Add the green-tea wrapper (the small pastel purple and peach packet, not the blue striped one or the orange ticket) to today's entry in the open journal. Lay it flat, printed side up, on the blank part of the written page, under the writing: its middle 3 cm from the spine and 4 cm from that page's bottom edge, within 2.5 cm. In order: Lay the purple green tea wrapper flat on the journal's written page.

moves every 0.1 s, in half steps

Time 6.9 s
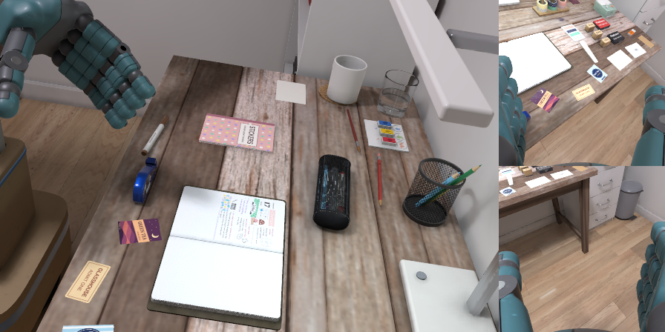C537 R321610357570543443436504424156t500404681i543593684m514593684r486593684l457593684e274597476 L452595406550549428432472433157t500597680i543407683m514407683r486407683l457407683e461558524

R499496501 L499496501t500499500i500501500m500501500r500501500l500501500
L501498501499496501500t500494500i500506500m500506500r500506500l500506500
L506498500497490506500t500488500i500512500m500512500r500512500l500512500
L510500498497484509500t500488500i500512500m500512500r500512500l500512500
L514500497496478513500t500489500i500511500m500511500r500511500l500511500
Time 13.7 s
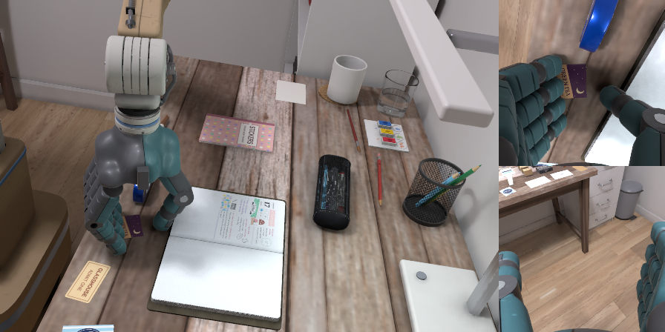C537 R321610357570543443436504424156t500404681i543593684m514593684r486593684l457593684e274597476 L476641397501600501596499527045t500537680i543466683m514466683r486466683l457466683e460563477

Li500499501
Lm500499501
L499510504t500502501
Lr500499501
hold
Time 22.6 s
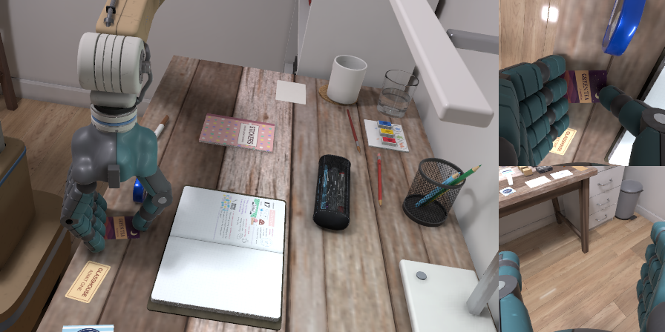C537 R321610357570543443436504424156t500404681i543593684m514593684r486593684l457593684e274597476 L468641397501600501598499518039t500536680i543471683m514471683r486471683l457471683e458565478

Lt500496500i500501500m500501500r500501500l500501500
Lt500490498i500503499m500503499r500503499l500503499
Lt500485497i500504499m500504499r500504499l500504499
hold
Li500504499m500504499r500504499l500504499
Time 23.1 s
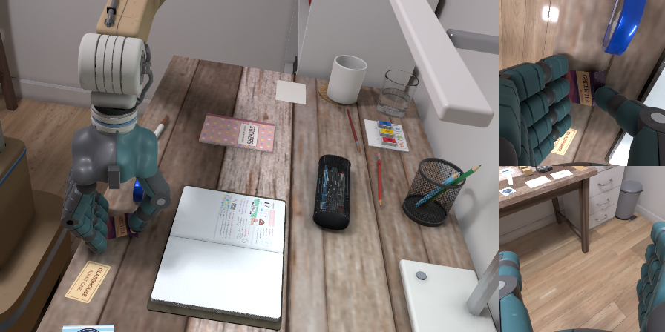C537 R321610357570543443436504424156t500404681i543593684m514593684r486593684l457593684e274597476 L468641397500600501598500518029t500528678i543474683m514474683r486474683l457474683e458565478

Lt500492498i500505499m500505499r500505499l500505499
Lt500492498
hold
hold
L500502506
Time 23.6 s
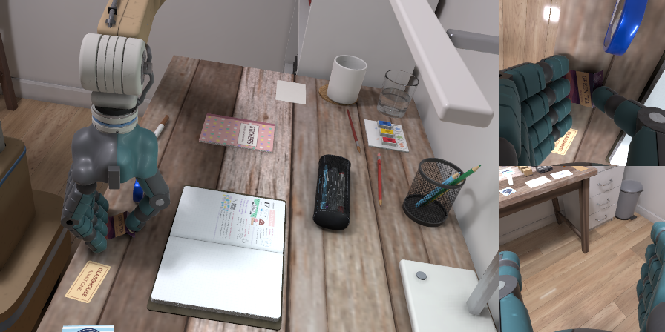C537 R321610357570543443436504424156t500404681i543593684m514593684r486593684l457593684e274597476 L468642397500600501598500518027t500527678i543474683m514474683r486474683l457474683e458565478

L502492507t500497500i500501500m500501500r500501500l500501500
L499486507t500505502i500496501m500496501r500496501l500496501
L497486506t500511502i500491501m500491501r500491501l500491501
L497486503t500512502i500491501m500490501r500490501l500491501
L497488503m500492500r500492500
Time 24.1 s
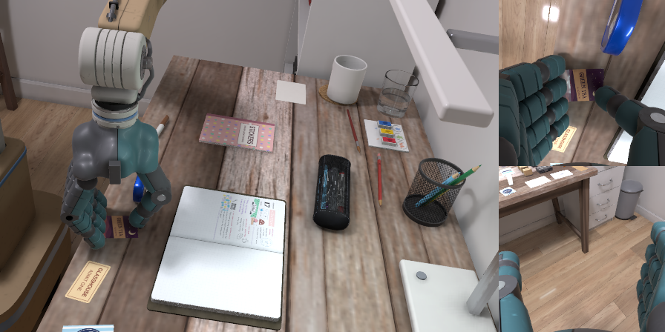C537 R321610357570543443436504424156t500404681i543593684m514593684r486593684l457593684e273598476 L468640397501600500598499518038t500532680i543469683m514469683r486469683l457469683e460564479

L497492503m500494500r500494500
L500492503
hold
hold
L497496503
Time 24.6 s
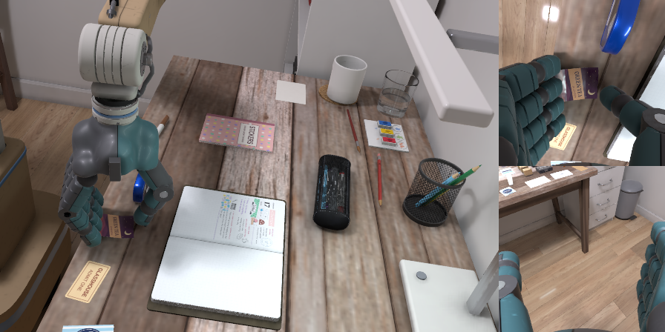C537 R321610357570543443436504424156t500404681i543593684m514593684r486593684l457593684e273597476 L468639397501600500598499518047t500537680i543465684m514465684r486465684l457465684e460563479

Lr500499500
Lt500498500i500503500m500501500r500502500l500503500
L499496501499500504500t500496500i500505500m500505500r500505500l500505500
L500496503499500507500
L502496504497500509500t500496500i500505500m500505500r500505500l500505500
L500496503496500507500t500496500i500505500m500505500r500505500l500505500
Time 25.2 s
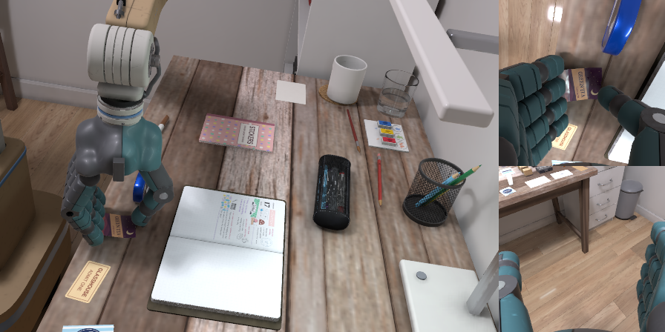C537 R321610357570543443436504424156t500404681i543593684m514593684r486593684l457593684e273597476 L468639398496600500598504518039t500534680i543469683m514469683r486469683l457469683e461562480

L499496501t500496500
Lt500499500i500500499m500500499r500500499l500500499
Lt500498500i500499500m500499500r500499500l500499500
hold
Lt500498499
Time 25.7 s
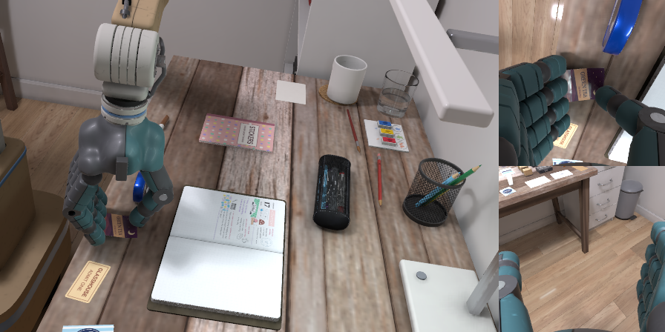C537 R321610357570543443436504424156t500404681i543593684m514593684r486593684l457593684e273597476 L468639397495600499598506518034t500531680i543471683m514471683r486471683l457471683e461562480

hold
hold
Lt500498499i500501499m500501499r500501499l500501499
L499498501t500493498i500503499m500503499r500504499l500503499
L499502501t500487496i500506498m500506498r500506498l500506498
L499502501t500487496i500506499m500506499r500506499l500506499
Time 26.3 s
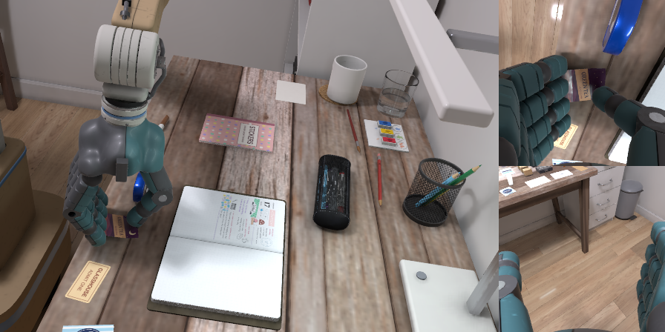C537 R321610357570543443436504424156t500404681i543593684m514593684r486593684l457593684e273597476 L468639397494600499598506518026t500525678i543473682m514473682r486473682l457473682e461562480

L497502503500500500500t500491497i500504499m500504499r500504499l500504499
L497502503t500508504i500498502m500498502r500498502l500498502
L500502503m500496502r500496502
Lm500496502r500496502
L499496501m500497501r500497501
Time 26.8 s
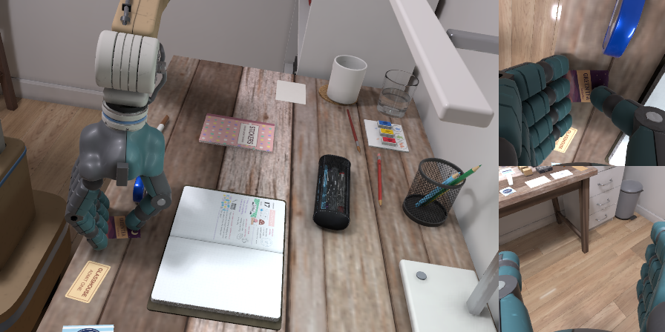C537 R321610357570543443436504424156t500404681i543593684m514593684r486593684l457593684e273597476 L468641397494600499598506518026t500525679i543474684m514474684r486474684l457474684e460563480

Lt500505501m500499500r500499500
Lt500505501
Lt500505501
hold
Lt500504501
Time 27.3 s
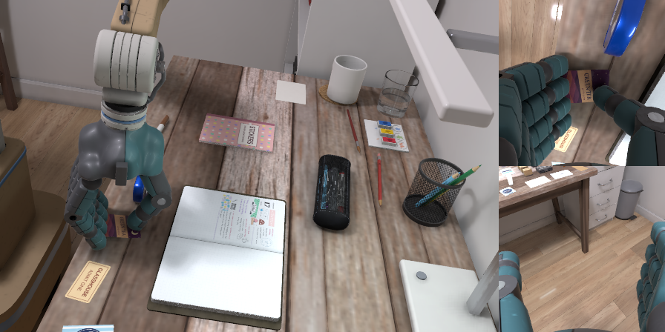C537 R321610357570543443436504424156t500404681i543593684m514593684r486593684l457593684e274597476 L468641397494600499598506518029t500528680i543473684m514473684r486473684l457473684e460563480

Lt500506501i500498500m500498500r500498500l500498500
L497500503t500507501
L493500502t500507501
L492502503t500509501i500497500m500497500r500497500l500497500
L490502502i500498500m500498500r500498500l500498500
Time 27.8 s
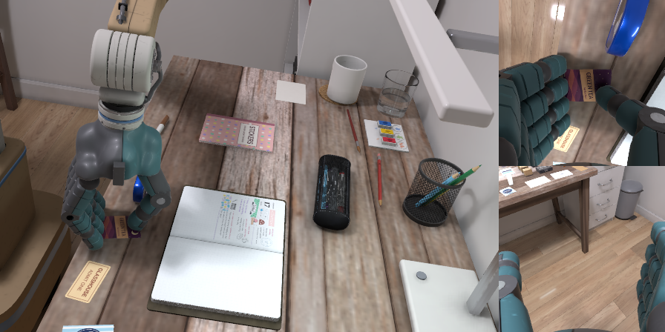C537 R321610357570543443436504424156t500404681i543593684m514593684r486593684l457593684e274597476 L467641397495600499598505518035t500532680i543471684m514471684r486471684l457471684e460563480

L490502502t500510501i500496500m500496500r500496500l500496500
L492502503i500498500m500498500r500498500l500498500
L492502503t500509501i500496500m500496500r500496500l500496500
L493502502t500508500
L494502503
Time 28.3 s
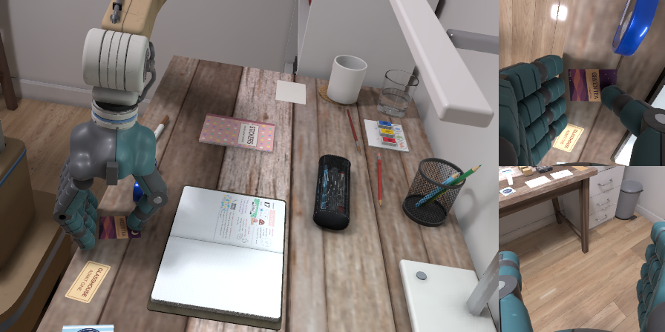C537 R321610357570543443436504424156t500404681i543593684m514593684r486593684l457593684e274597476 L465640397495600499598505518047t500539680i543467684m514467684r486467684l457467684e459564479

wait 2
Lt500503501
hold
L500496503t500502501
L499490504
L499488504t500501501
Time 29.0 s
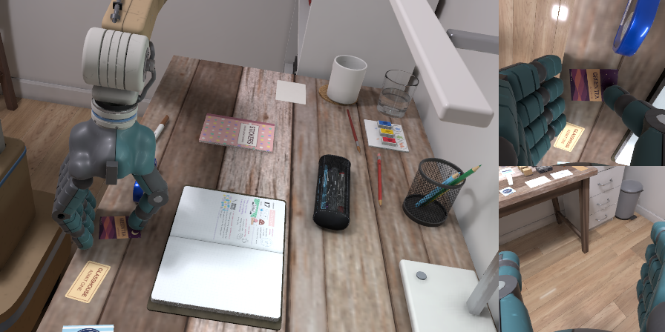C537 R321610357570543443436504424156t500404681i543593684m514593684r486593684l457593684e274597476 L465640397495600499598505518050t500542681i543466684m514466684r486466684l457466684e460564480

L497484503t500497500
L497482503t500496500
L497480503
L500482503
L500482503
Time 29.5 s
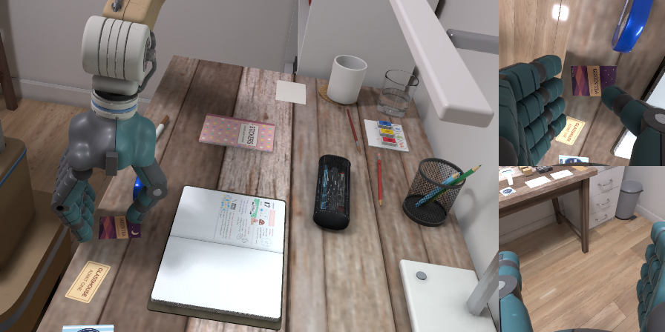C537 R321610357570543443436504424156t500404681i543593684m514593684r486593684l457593684e273597476 L465636397495600499598506518048t500539681i543466684m514466684r486466684l457466684e461562480

hold
hold
hold
L503496503501500499500
L509500505503498494500
L512510508503498491500
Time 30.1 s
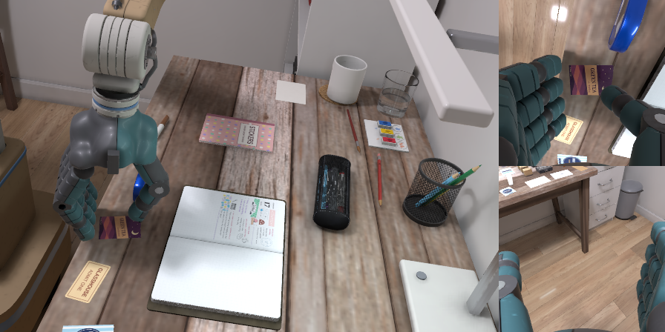C537 R321610357570543443436504424156t500404681i543593684m514593684r486593684l457593684e273597476 L466636397496600500598504519047t500539681i543466684m514466684r486466684l457466684e461561480

L510518510503498491500
L506516508503498494500
L502510504
L499510501
L497512500
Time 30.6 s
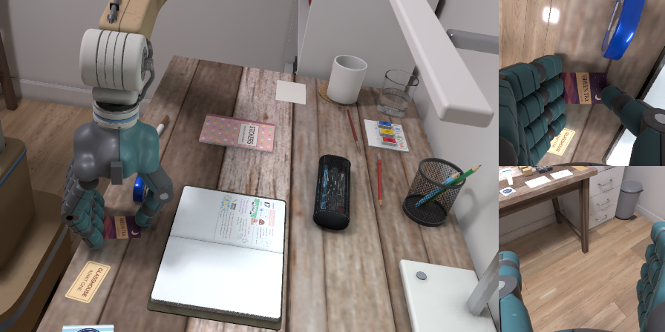C537 R321610357570543443436504424156t500404681i543593684m514593684r486593684l457593684e273597476 L468641398500600502598500520047t500539681i543466684m514466684r486466684l457466684e459564479

L499512501499500499500
L499516501t500499500
hold
L499516501
Lt500498500
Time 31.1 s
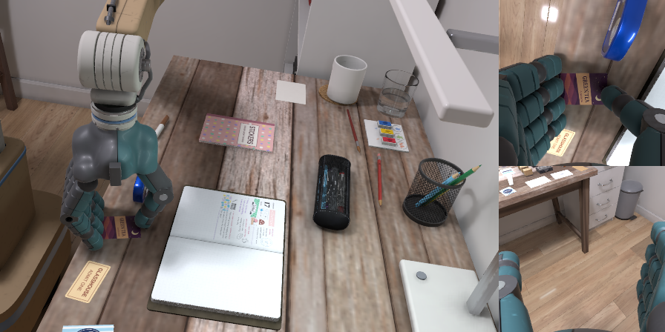C537 R321610357570543443436504424156t500404681i543593684m514593684r486593684l457593684e274597476 L468641398501600501598499520047t500538680i543466684m514466684r486466684l457466684e459565479

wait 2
Ll500500499
L499514501499500501500i500500499m500500499r500500499
hold
L499514501t500496500i500503500m500503500r500503500l500503500
Lt500495500i500506500m500506500r500506500l500506500
Li500509500m500509500r500509500l500509500
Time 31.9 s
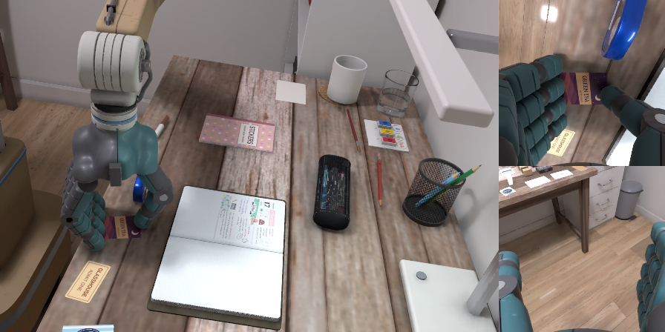C537 R321610357570543443436504424156t500404681i543593684m514593684r486593684l457593684e274597476 L468641398501600501598498520043t500537680i543468683m514468683r486468683l457468683e459565479

Li500504500m500504500r500504500l500504500
Li500504500m500504500r500504500l500504500
Lt500496500i500503500m500503500r500503500l500503500
hold
hold
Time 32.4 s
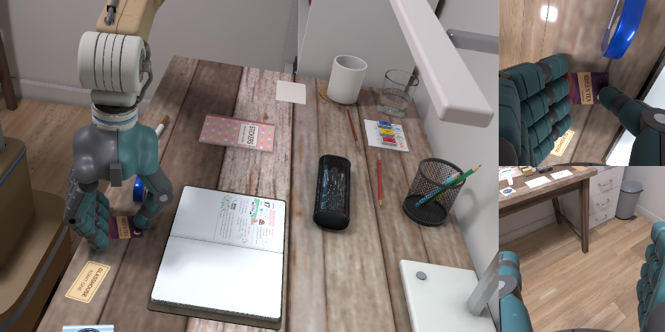C537 R321610357570543443436504424156t500404681i543593684m514593684r486593684l457593684e274597476 L468641398502600501598498520037t500536680i543473683m514473683r486473683l457473683e459565479

Lt500496500
hold
Lt500498500i500500501m500500501r500500501l500500501
Lt500493499i500502500m500502500r500502500l500502500
Lt500488497i500504499m500504499r500504499l500504499
Lt500486497i500505499m500505499r500505499l500505499
hold
Lt500490497i500504499m500504499r500504499l500504499
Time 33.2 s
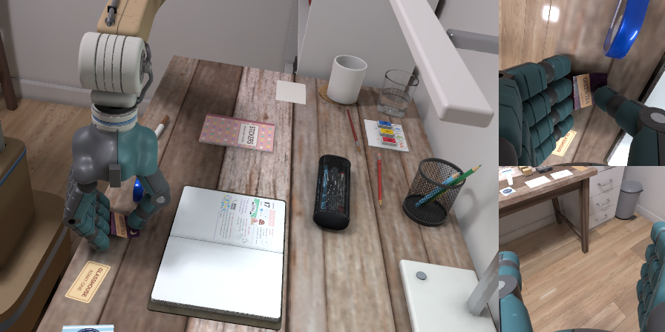C537 R321610357570543443436504424156t500404681i543593684m514593684r486593684l457593684e274597476 L468641398500600501598500520027t500529678i543477682m514477682r486477682l457477682e459565479

Lt500491498i500504499m500504499r500504499l500504499
hold
L500512506500500500500
hold
L500510506t500494499i500503500m500503500r500503500l500503500
L500500506t500498500i500501500m500501500r500501500l500501500
L499490507t500501500i500499500m500499500r500499500l500499500
L500486506t500502500i500498500m500498500r500498500l500498500
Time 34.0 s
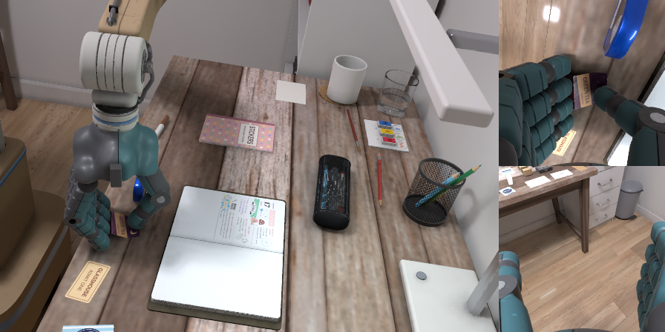C537 R321610357570543443436504424156t500404681i543593684m514593684r486593684l457593684e274597476 L468641398500600501598500520026t500529679i543477683m514477683r486477683l457477683e459565479

L499484504t500503500i500497500m500497500r500497500l500497500
L496486504t500505500i500494500m500494500r500494500l500494500
L497488503t500507501i500492500m500492500r500492500l500492500
L500490503i500493500m500493500r500493500l500493500
Li500495501m500495501r500495501l500495501
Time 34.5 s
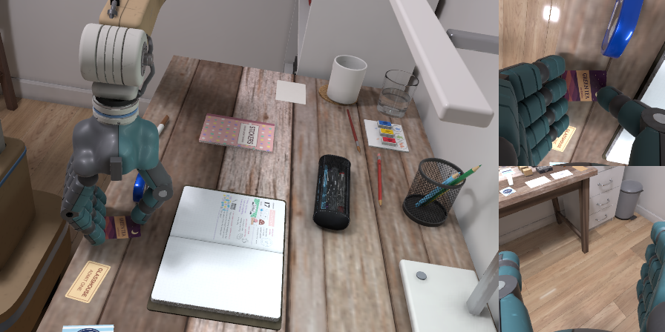C537 R321610357570543443436504424156t500404681i543593684m514593684r486593684l457593684e273598476 L468639398500600501598500520040t500534679i543469683m514469683r486469683l457469683e460563480

Lt500503501
hold
L497494503i500499500m500499500r500499500l500499500
hold
L499496501
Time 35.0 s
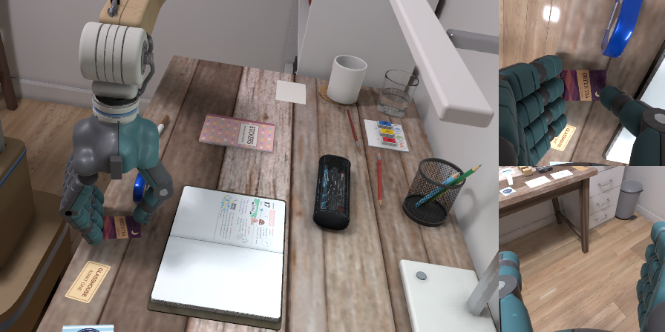C537 R321610357570543443436504424156t500404681i543593684m514593684r486593684l457593684e273597476 L468638398500600501598500520045t500537680i543466683m514466683r486466683l457466683e460563480

L500502503
L499508501
L497514503
L497516503
L497514503499500499500
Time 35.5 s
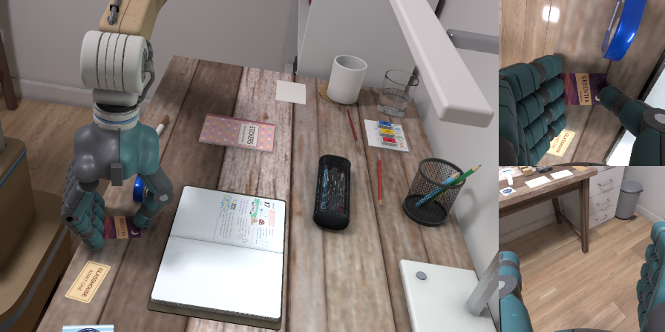C537 R321610357570543443436504424156t500404681i543593684m514593684r486593684l457593684e273597476 L468641398500600501598499520045t500536680i543466683m514466683r486466683l457466683e459565480

L499518501t500501501
L499520501t500501501
hold
Lt500501501
hold
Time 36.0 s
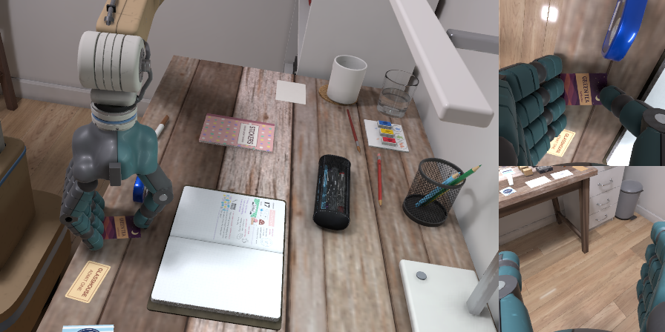C537 R321610357570543443436504424156t500404681i543593684m514593684r486593684l457593684e274597476 L468641398501600501598499520045t500537680i543466683m514466683r486466683l457466683e458565479

Lt500502501i500499501m500499501r500499501
L499518501l500499501
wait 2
Lt500499501i500502500m500502500r500502500l500502500
Lt500496501i500505500m500505500r500505500l500505500
hold
L499518501500500500500
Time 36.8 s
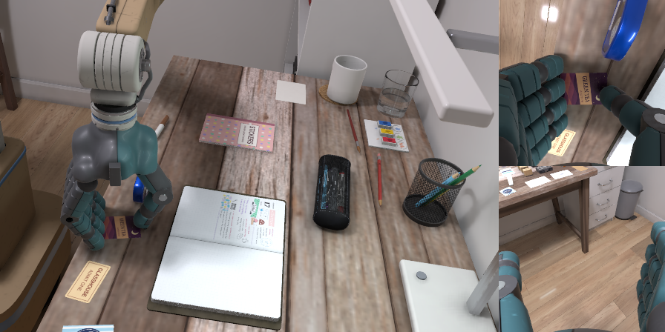C537 R321610357570543443436504424156t500404681i543593684m514593684r486593684l457593684e274597476 L468641398501600501598499520042t500536680i543469683m514469683r486469683l457469683e458565479

Lt500495500i500505500m500505500r500505500l500505500
Lt500495500
hold
Lt500495500
Lt500495500
hold
Lt500495500
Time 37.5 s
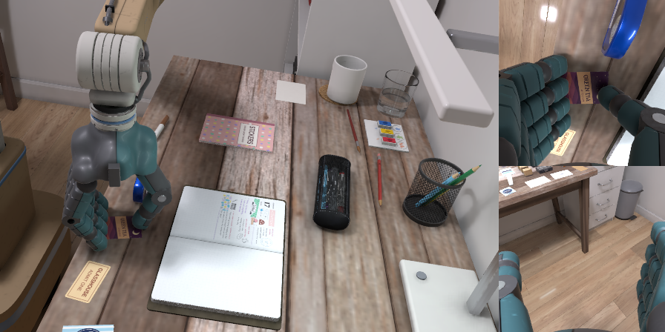C537 R321610357570543443436504424156t500404681i543593684m514593684r486593684l457593684e274597476 L468641398502600501598498520036t500535681i543473683m514473683r486473683l457473683e458565479

Lt500496499
Lt500490497i500504499m500504499r500504499l500504499
Lt500483495i500507498m500507498r500507498l500507498
Lt500482494i500507498m500507498r500507498l500507498
hold
Lt500485496
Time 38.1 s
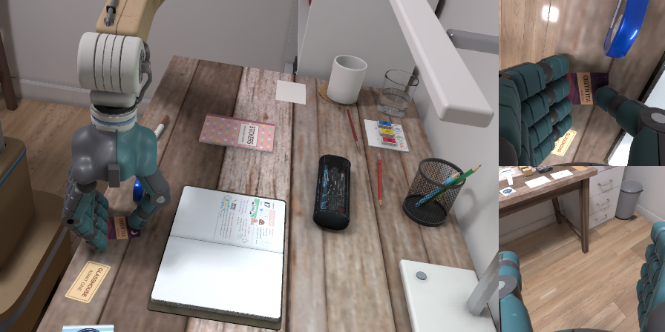C537 R321610357570543443436504424156t500404681i543593684m514593684r486593684l457593684e274597476 L467641398501600501598499519030t500530679i543474683m514474683r486474683l457474683e458565479

hold
hold
L502506507t500488497i500505499m500505499r500505499l500505499
L502498507t500491498i500504499m500504499r500504499l500504499
L499492507t500492498i500503499m500503499r500503499l500503499
L499488507t500494499
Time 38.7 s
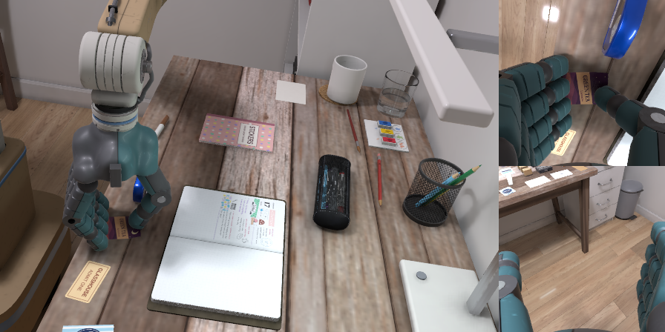C537 R321610357570543443436504424156t500404681i543593684m514593684r486593684l457593684e274597476 L468641398501600501598499520029t500529679i543474683m514474683r486474683l457474683e459565479

L497482506t500495499i500502500r500502500l500502500
L499476504t500497500m500502500
L497464503t500499500
L497454503t500498500i500502500m500502500r500502500l500502500
L500450503
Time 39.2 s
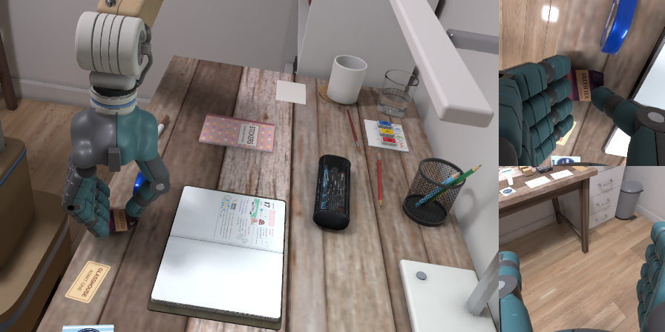C537 R321610357570543443436504424156t500404681i543593684m514593684r486593684l457593684e273597476 L468634398501600501598499520023t500525678i543477683m514477683r486477683l457477683e462560480

L500454503i500502500m500502500r500502500l500502500
L497470503t500498500i500502500m500502500r500502500l500502500
hold
Lt500504502i500498501m500498501r500498501l500498501
Lt500501502i500499501m500499501r500499501l500499501
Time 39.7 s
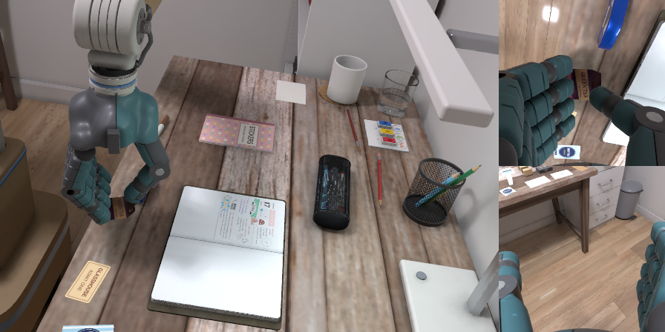C537 R321610357570543443436504424156t500404681i543593684m514593684r486593684l457593684e273597476 L468628398501600501598499520019t500523678i543479682m514479682r486479682l457479682e464556481

Lt500499500
Lt500498500
Lt500499500
Li500499500m500499500r500499500l500499500
Lt500501501
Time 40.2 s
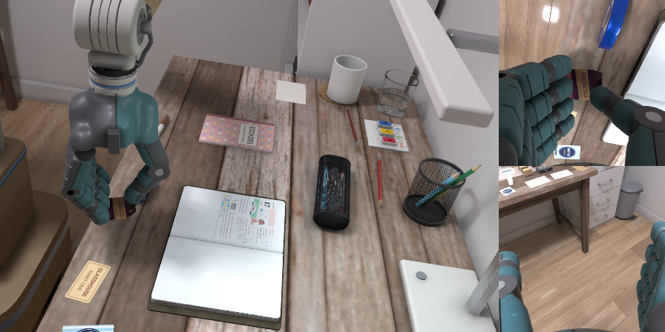C537 R321610357570543443436504424156t500404681i543593684m514593684r486593684l457593684e273597476 L468628398501600501598499520021t500524679i543478683m514478683r486478683l457478683e464556481

hold
Lt500502501
hold
hold
hold
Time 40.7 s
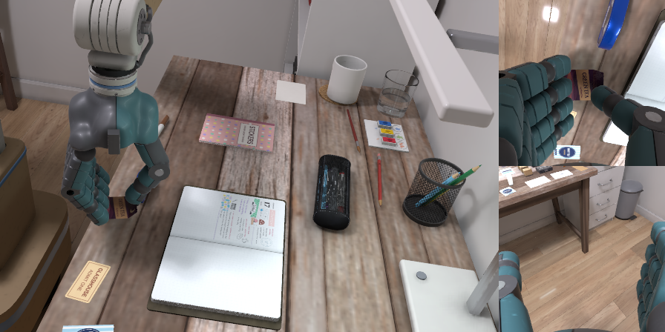C537 R321610357570543443436504424156t500404681i543593684m514593684r486593684l457593684e273597476 L468628398501600501598499520023t500525680i543477683m514477683r486477683l457477683e464556481

hold
L510484504500502500500
L524474506500506500500
L543470507499512499500
L555476508499516501500
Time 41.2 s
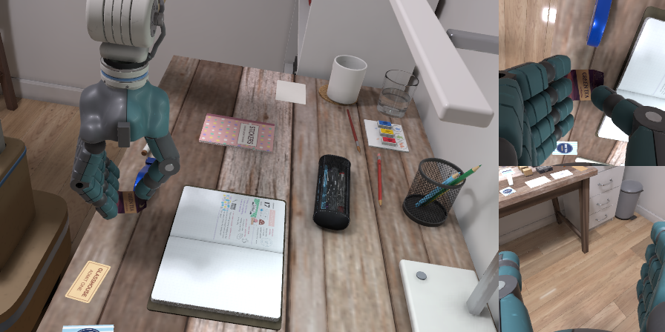C537 R321610357570543443436504424156t500404681i543593684m514593684r486593684l457593684e273597476 L473625399501600501599499515023t500526680i543477683m514477683r486477683l457477683e467552481

L571484509499520501500
L580494509499522499500
L580508509499522499500
L571522509499520499500
L554536509499514499500
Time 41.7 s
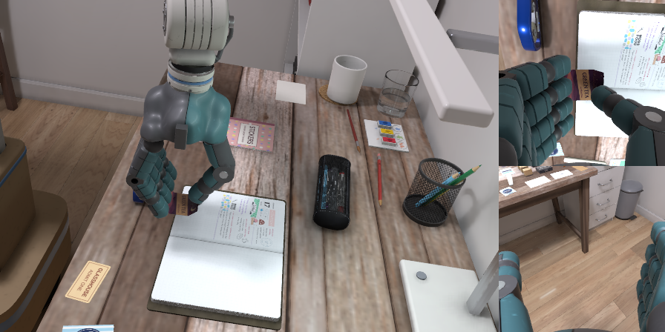C537 R321610357570543443436504424156t500404681i543593684m514593684r486593684l457593684e273597476 L493626401499600500600501495023t500526680i543477683m514477683r486477683l457477683e468548479

L536538506498508496500
L520536505
L507528504
L500518503
L500510503t500501500i500499500m500499500r500499500l500499500
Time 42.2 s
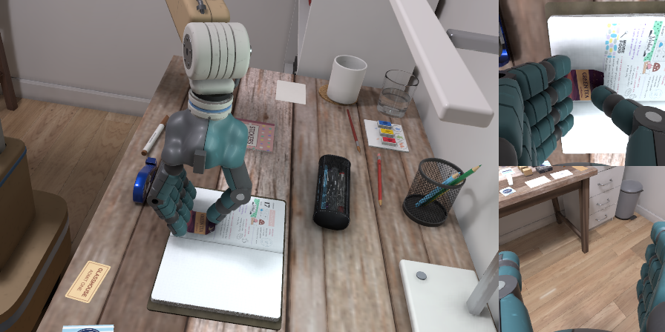C537 R321610357570543443436504424156t500404681i543593684m514593684r486593684l457593684e273598476 L499635401501600500600499492023t500526680i543477683m514477683r486477683l457477683e465553476

L499502501500500500500t500504500i500497500m500497500r500497500l500497500
Lt500508500i500493500m500493500r500493500l500493500
L497498503t500510500i500490500m500490500r500490500l500490500
Lt500510500m500491500r500491500
Lt500507500m500495500r500495500
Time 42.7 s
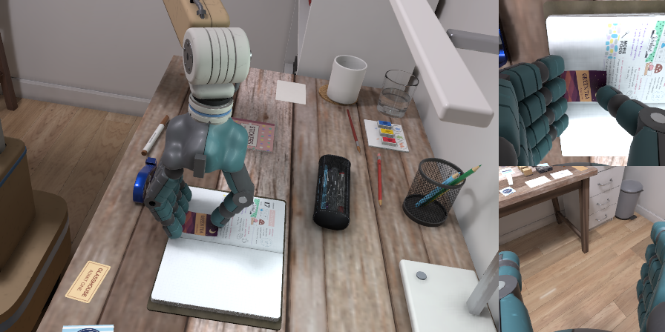C537 R321610357570543443436504424156t500404681i543593684m514593684r486593684l457593684e273598476 L499637401500600500600500492040t500534680i543468684m514468684r486468684l457468684e465553475

Lt500504500
hold
hold
hold
L499484504t500505500i500495500m500495500r500495500l500495500
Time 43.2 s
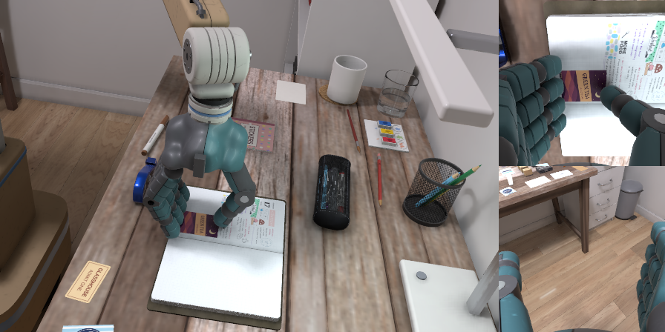C537 R321610357570543443436504424156t500404681i543593684m514593684r486593684l457593684e273598476 L499636401500600500600500492046t500537680i543466684m514466684r486466684l457466684e465553476

L497472506t500511500i500489500m500489500r500489500l500489500
L495454509499500499500t500516500i500484500m500484500r500484500l500484500
L493440513498500496500t500519500i500482500m500482500r500482500l500482500
L491428524498500485500
L484426535496500475500
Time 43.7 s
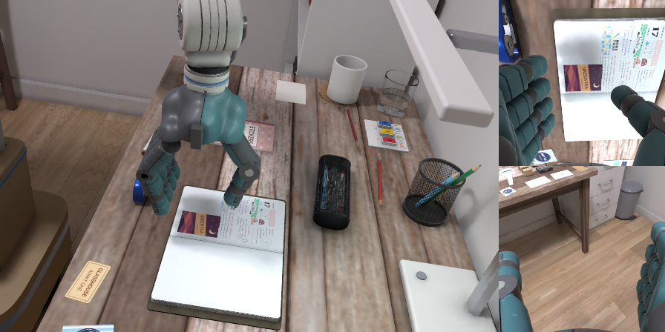C537 R321610357570543443436504424156t500404681i543593684m514593684r486593684l457593684e273598476 L498624404506600499599493492081t500554681i543447684m514447684r486447684l457447684e471544483

L477432542493500469500
L475440548495500468500
L472448551495500468500
L475454550495500468500
L475460556495498468500
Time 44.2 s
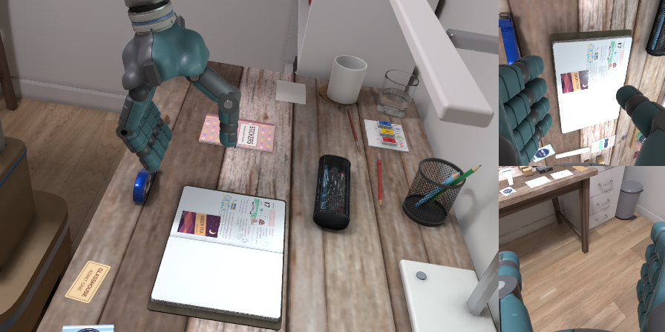C537 R321610357570543443436504424156t500404681i543593684m514593684r486593684l457593684e273597476 L493610415537593493592462493088t500558680i543444684m514444684r486444684l457444684e477513494

L475464559495498468500t500501500
L471472560498500470500
L468478558499500475500e480442460
L472480559496498477500e492480485
L479480560496498480500e503514514
